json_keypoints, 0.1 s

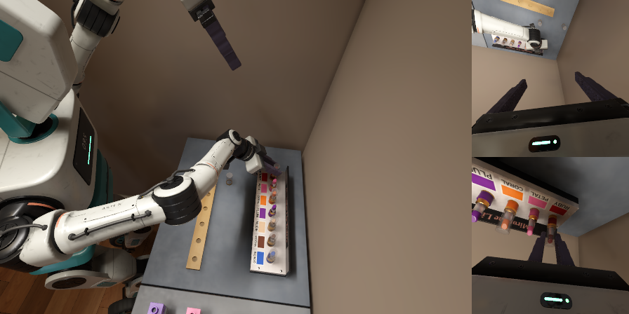R 713 -41 96, 71 -8 -70, 11 99 0, 24. L 533 39 549, 50 0 -87, 0 100 0, 128. Base. Camera 383 -514 858, 21 58 -79, 96 -28 5
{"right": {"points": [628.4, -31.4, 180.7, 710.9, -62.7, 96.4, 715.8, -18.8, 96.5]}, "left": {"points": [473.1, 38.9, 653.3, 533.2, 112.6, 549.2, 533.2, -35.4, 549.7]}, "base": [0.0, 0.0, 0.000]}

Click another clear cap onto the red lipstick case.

{"right": {"points": [627.2, -30.4, 178.4, 710.5, -49.6, 93.5, 712.7, -29.5, 93.6]}, "left": {"points": [472.8, 39.1, 653.3, 532.9, 112.8, 549.3, 532.9, -35.2, 549.8]}}
